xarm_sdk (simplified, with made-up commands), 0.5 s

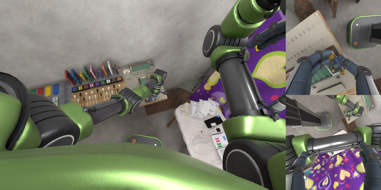R 271 -207 1622, 0 0 -100, 100 0 0, 126, tips 0 -75 146, 12 74 147, -12 74 147. L 493 -18 903, 0 0 -100, -99 17 0, 16, tips 0 17 145, 12 -15 146, -12 -16 147. Base. Head 10 66. Camera 94 9 1814, 40 7 -91, 17 -99 0
right.set_servo_cartesian([270.9, -207.2, 1622.1, -179.9, 0.0, 90.0])
right.set_gripper_position(850)
right.move_thumb(0.0, -74.9, 145.6)
right.move_index(11.5, 73.7, 146.7)
right.move_middle(-11.5, 73.7, 146.7)
left.set_servo_cartesian([492.9, -18.4, 902.5, 180.0, 0.0, -99.9])
left.set_gripper_position(105)
left.move_thumb(0.0, 16.9, 144.9)
left.move_index(11.5, -15.4, 146.4)
left.move_middle(-11.5, -16.0, 146.6)
base.move(0.0, 0.0, 0.0)
head.move(9.7, 65.8)

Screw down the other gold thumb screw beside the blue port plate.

right.set_servo_cartesian([271.3, -207.5, 1622.0, -179.9, 0.0, 90.0])
right.move_index(11.5, 73.6, 146.8)
right.move_middle(-11.5, 73.6, 146.8)
left.set_servo_cartesian([493.8, -17.9, 900.2, 180.0, -0.2, -100.2])
left.set_gripper_position(37)
left.move_thumb(0.0, 13.0, 144.9)
left.move_index(11.5, -10.4, 146.4)
left.move_middle(-11.5, -9.6, 146.7)
base.move(-0.2, 0.0, 0.0)
head.move(9.6, 65.7)
